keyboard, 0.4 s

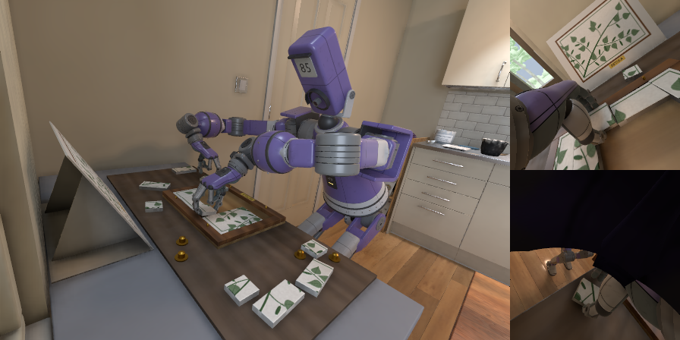R -163 339 978, 0 100 0, 92 0 -39, 56, tips 15 11 124, 24 82 125, 6 83 125, -10 40 66. L -104 338 652, -15 98 -11, 74 19 65, 45, tips 15 -17 124, 24 -77 125, 7 -77 125, -10 -42 56. Base. Camera 383, 3 30 95, 99 -11 0

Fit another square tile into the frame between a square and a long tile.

L> f7 x15
